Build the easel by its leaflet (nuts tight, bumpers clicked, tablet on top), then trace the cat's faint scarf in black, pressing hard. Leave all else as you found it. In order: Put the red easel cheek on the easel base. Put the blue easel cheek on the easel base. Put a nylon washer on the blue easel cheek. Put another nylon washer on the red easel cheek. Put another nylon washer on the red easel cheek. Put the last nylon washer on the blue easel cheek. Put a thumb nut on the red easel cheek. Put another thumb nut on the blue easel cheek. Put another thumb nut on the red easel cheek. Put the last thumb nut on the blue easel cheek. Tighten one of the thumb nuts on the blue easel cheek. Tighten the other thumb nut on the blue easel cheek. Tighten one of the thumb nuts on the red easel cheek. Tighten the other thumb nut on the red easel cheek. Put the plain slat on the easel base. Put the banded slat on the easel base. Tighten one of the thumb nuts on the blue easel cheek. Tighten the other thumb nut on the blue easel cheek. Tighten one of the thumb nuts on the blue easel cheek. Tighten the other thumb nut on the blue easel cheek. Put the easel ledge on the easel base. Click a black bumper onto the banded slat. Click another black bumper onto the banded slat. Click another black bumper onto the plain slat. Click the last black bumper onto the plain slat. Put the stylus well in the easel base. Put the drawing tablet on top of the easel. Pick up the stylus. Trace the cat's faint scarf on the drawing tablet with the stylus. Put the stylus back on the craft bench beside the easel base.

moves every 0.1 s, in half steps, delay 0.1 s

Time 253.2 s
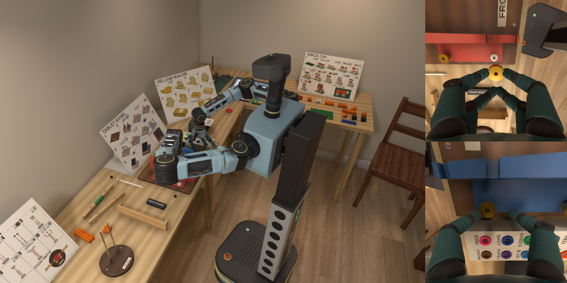C539 R486792593499600500406499535043t518469632i519528631m481592615r481408615e553708616 L462769518500600500594500465019t519517630i519482630m481497631r481506631e464693444

R468500477 Li496540473
R464500495 Li496540473
R467498511 Li496540473
R472498523 Li496540473
R483498534 Li496540473
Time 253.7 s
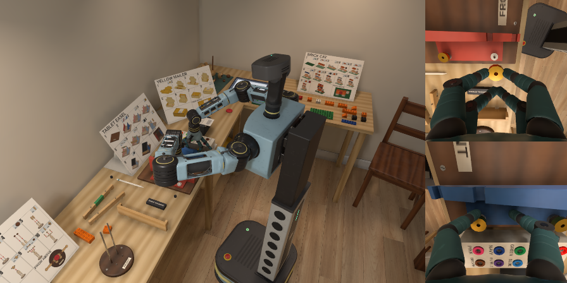C539 R478792591500600500406500535043t519469631i519528631m481592615r481408616e548710611 L462769517501600500594499465019t519517630i519482630m481497631r481506631e464693444

R498500540 Li496540473
R514500544 Li496540473
R529500535r500500499 Li496540473
R538502522 Li496540473
R544502506e524490524 Li496540473
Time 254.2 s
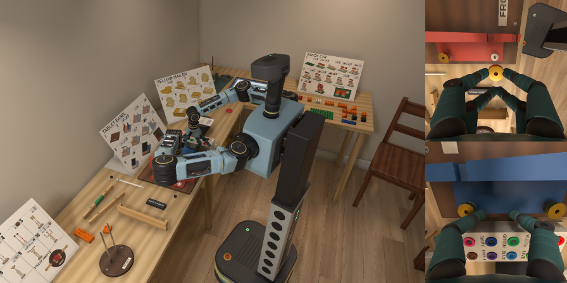C539 R480792598499600500407499536035t519477630i519528631m481592615r481408615e551710614 L462769518501600500594499465019t519517630i519482630m481497631r481506631e464693444

R543502490 Li496540473
R537502475 Li496540473
R524500464 Li496540473
R508500459 Li496540473
R492500457r500499499 Li496540473
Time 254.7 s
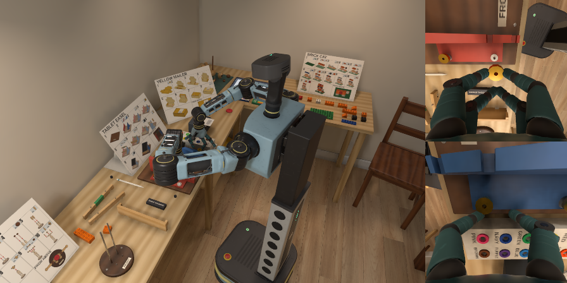C539 R486792595499600500406499535042t518471631i519528631m481592615r481409616e554708617 L462769518500600500594500465019t519517630i519482630m481497631r481506631e464693444

R477500464 Li496540473
R468500477 Li495540473
R464500495 Li495540473
R467498511 Li495540473
R472498523 Li495540473
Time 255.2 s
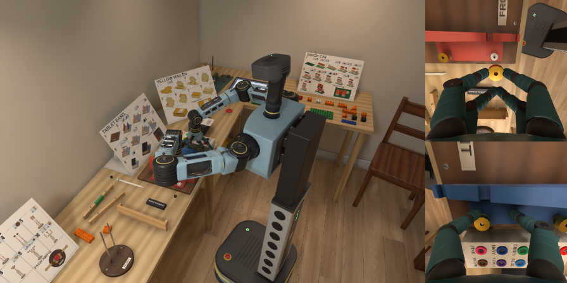C539 R480792590500600500406500535045t519468632i519528631m481592615r481410616e548710612 L462769517501600500594499465019t519517630i519482630m481497631r481506631e464693444

R485498535 Li495540473
R498500540 Li495540473
R514500544 Li495540473
R529500535 Li495540473
R538502520e522490524 Li495540473
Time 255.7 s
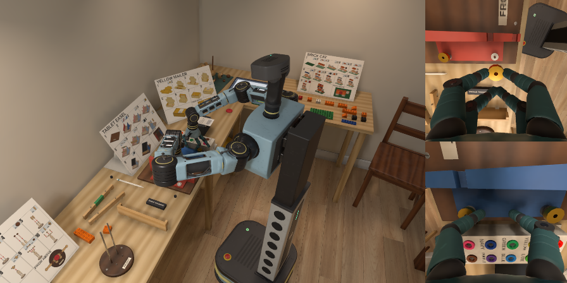C539 R478792596499600500407500536036t519476630i519528631m481592615r481410616e548710612 L462769518501600500594499465019t519517630i519482630m481497631r481506631e464693444

R544502506 Li495540473
R541502490 Li495540473
R535500475 Li495540473
R524500462 Li495540473
R510500457 Li495540473
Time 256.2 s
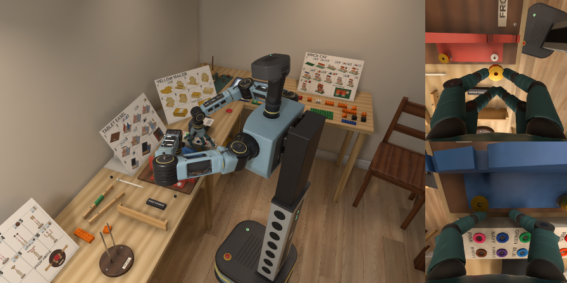C539 R486792596499600500406499535039t518474631i519528631m481592615r481410616e554708617 L462769518501600500594499465019t519517630i519482630m481497631r481506631e464693444

R492500457 Li495540473
R479500466 Li495540473
R468500479 Li495540473
R464500495 Li495540473
R465498509 Li495540473
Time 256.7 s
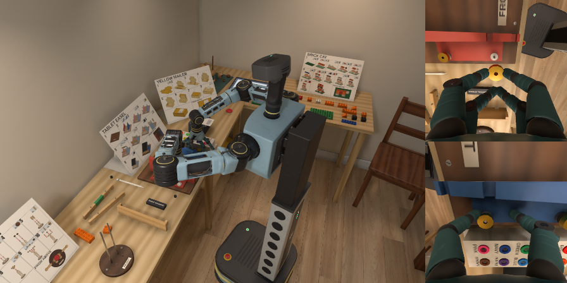C539 R482793590500600500406500535045t519467632i519528631m481592615r481410616e549710613 L462769517501600500594499465019t519517630i519482630m481497631r481506631e464693444

R472498523 Li495540473
R485498535 Li495540473
R498500540 Li495540473
R514500542 Li495540473
R529500535 Li495540473
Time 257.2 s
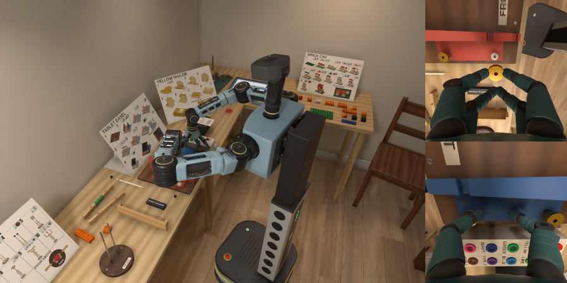C539 R477792595500600500407500536037t519475631i519528631m481592615r481410616e548710612 L462769517501600500594499465019t519517630i519482630m481497631r481506631e464693444

R538502522 Li495540473
R539502510e522490522 Li495540473
R530502501 Li495540473
Li495540473
Li495540473
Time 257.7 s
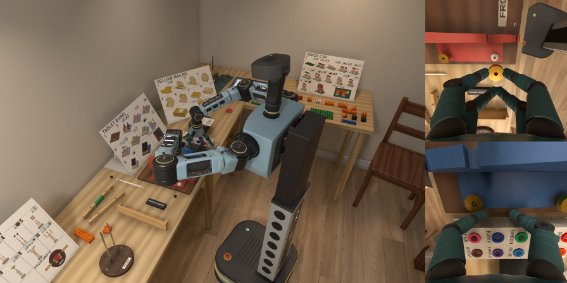C539 R483792599499600500406499535036t519476630i519528631m481592615r481410616e552709616 L462769518501600500594499465019t519517630i519482630m481497631r481506631e464693444

Li495540473
Li495540473
Li495540473
R507500493 Li495540473
R511500491 Li495540473
R513500487 Li495540473
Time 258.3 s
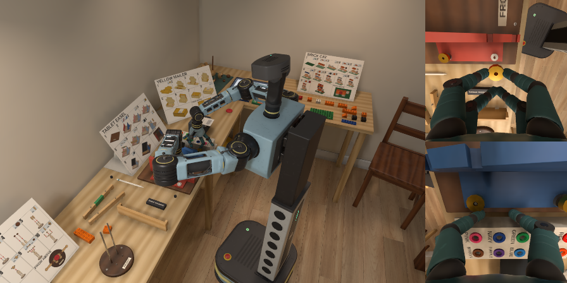C539 R483793598499600500406499535037t518475631i519528631m481592615r481410616e553709616 L462769518501600500594499465019t519517630i519482630m481497631r481506631e464693444

R513500485 Li495540473
R512500483 Li495540473
R510498483 Li495540473
R508498481 Li495540473
R506498478 Li495540473
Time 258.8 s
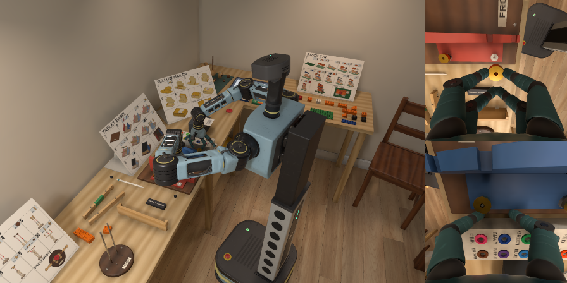C539 R485793597499600500406499535039t518473631i519528631m481592615r481410616e554708617 L462769518501600500594499465019t519517630i519482630m481497631r481506631e464693444

R502500478 Li495540473
R500500480 Li495540473
R498498482 Li495540473
R494498483 Li495540473
R493498485 Li495540473
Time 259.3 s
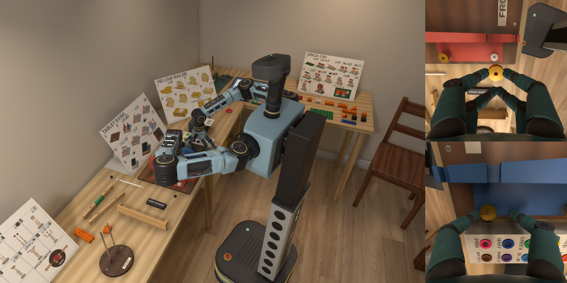C539 R486793593500600500406499535043t518469632i519528631m481592615r481410616e553709616 L462769518501600500594499465019t519517630i519482630m481497631r481506631e464693444

R491498487 Li495540473
R489498489 Li495540473
R489498491 Li495540473
R489500493 Li495540473
R486498497 Li495540473
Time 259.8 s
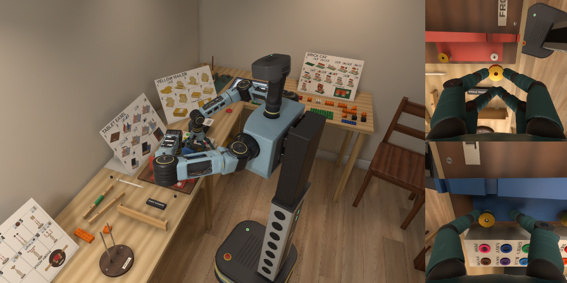C539 R484793590500600500406500535044t519468632i519528631m481592615r481410616e551709614 L462769517501600500594499465019t519517630i519482630m481497631r481506631e464693444

R486498501 Li495540473
R486498503 Li495540473
R487498505 Li495540473
R487500507 Li495540473
R487500511 Li494540473
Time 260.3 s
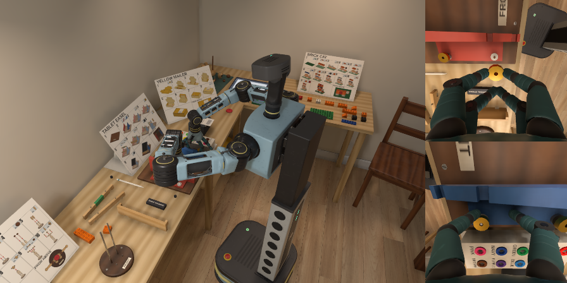C539 R481793590500600500406500535045t519467632i519528631m481592615r481410616e549710612 L462769517501600500594499465019t519517630i519482630m481497631r481506631e464693444

R489500513 Li494540473
R492498515 Li494540473
R496498516 Li494540473
R496498518 Li494540473
R498500520 Li494540473
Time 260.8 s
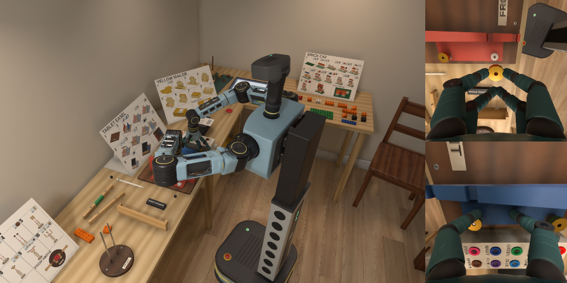C539 R478793591500600500406500535043t520469632i519528631m481592615r481410616e548710611 L462769517501600500594499465019t519517630i519482630m481497631r481506631e464693444

R502500522 Li494540473
R506500525 Li494540473
R507500527 Lt501472485i494540473
R511500527 Li494540473
R514500525 Lt500472485i494540473
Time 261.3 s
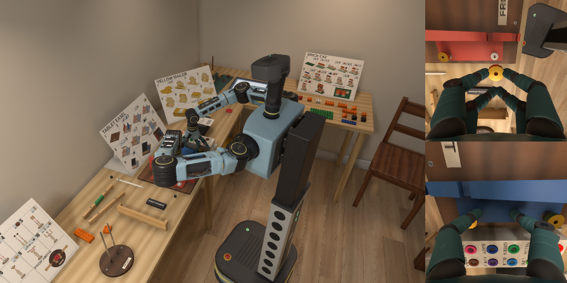C539 R477792594499600500407499536038t520474631i519528631m481592615r481410616e548711611 L462769517501600500594499465019t520517630i519482630m481497631r481506631e464693444

R516502518 Li494540473
R517500512 Li494540474
R517500508 Li494540474
R520500506 Li495540473
R520500504 Li495540473
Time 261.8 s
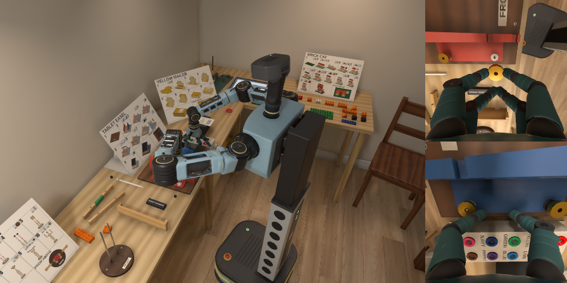C539 R479792598499600500407499536035t519477630i519528631m481592615r481410616e550710613 L462769518501600500594499465019t519517630i519482630m481497631r481506631e464693444

R522502502e507492509 Li495540473
R522502498 Li495540473
R522502496 Li495540473
R521500492 Li495540473
R519500490 Li495540473
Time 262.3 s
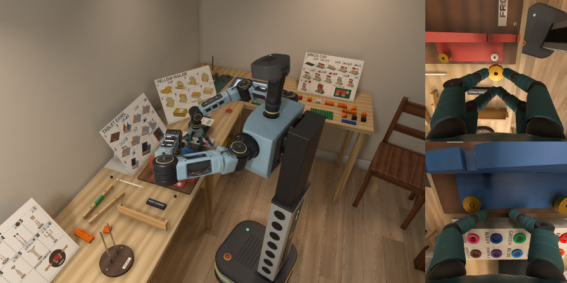C539 R482793598499600500406499535033t518479630i519528631m481592615r481410616e552709616 L462769518501600500594499465019t519517630i519482630m481497631r481506631e464693444

R519500486 Li495540473
R518500484 Li495540473
R518500480 Li495540473
R516500475 Li495540473
R515500473 Li495540473
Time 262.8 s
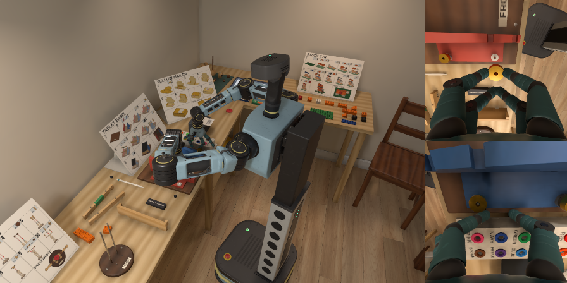C539 R484793598499600500407499536028t518484629i519528631m481592615r481410616e554708617 L462769518501600500594499465019t519517630i519482630m481497631r481506631e464693444

R513500469 Li495540473
R509500467 Li495540473
R503496494500500500500 Li495540473
Li495540473
R502496496 Li495540473
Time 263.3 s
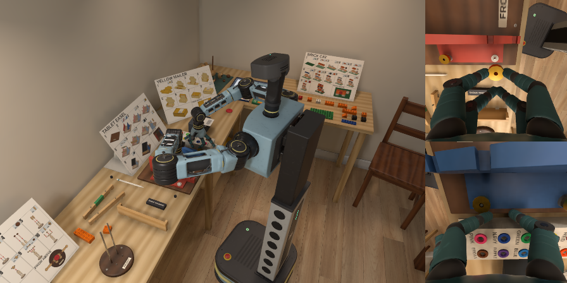C539 R485793597499600501407499536025t517487628i519528631m481592615r481410616e554708617 L462769519501600500594499465019t519517630i519482630m481497631r481506631e464693444

Li495540473
Li495540474
Li495540474
Rt501493502i500496500m500485510r500514510 Li495540473
R507494493m500462516r500536515 Li495540473
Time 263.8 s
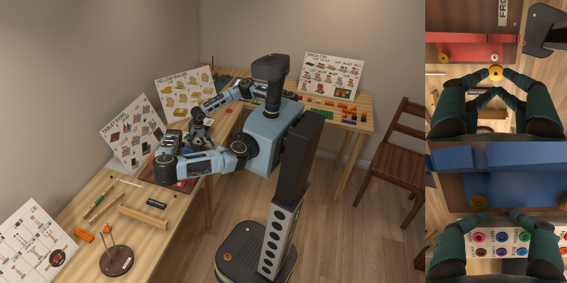C539 R484792598499600501407499536030t518482629i519528631m481592615r481410616e554708617 L462769518501600500594499465019t519517630i519482630m481497631r481506631e464693444

R506486497i500497500m500464514 Li495540473
R511478489r500525507 Li495540474
R514476479500498500500t501499500i500497499m500492503r500509504 Li495540474
R519480466511486495500t500504499i500489497m500489504r500510504 Li495540473
R521482454523470490500t500510498i500487497m500490503r500509503 Li495540473
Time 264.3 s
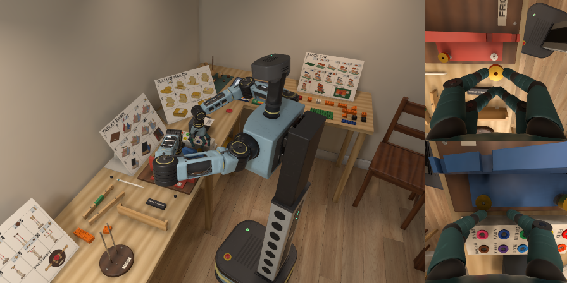C539 R486789596499600501406498535030t518478631i519524631m481558631r481443631e554706618 L462769517501600500594499465019t519517630i519482630m481497631r481506631e464693444

R514492457535456487500t500505498i500490497m500489502r500511502 Li495540473
R505498470541448490500t500493501i500508502m500503498r500496498 Li495540474
R497508486533446495500m500496498r500503498e467486469 Li495540474
R496516496518446498500m500495498r500504498e482494482 Li495540474
R498520500506460501500m500491499r500508499e496500496 Li495540473
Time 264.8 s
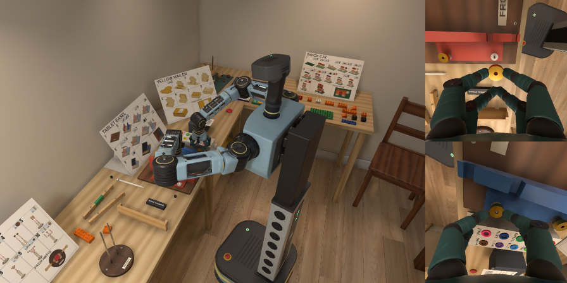C539 R487788590501597525400500502029t518477630i519522631m481550632r481450632e547703612 L462769517501600500594499465019t519517630i519482630m481497631r481506631e464693444

R502518502500476500500m500490499r500509499 Li495540473
R502510500500490500500m500489500r500510500 Li495540474
R502504500500496500500m500488500r500511500 Li495540474
Rm500488500r500512500 Li495540474
Rm500488500r500512500 Li495540473
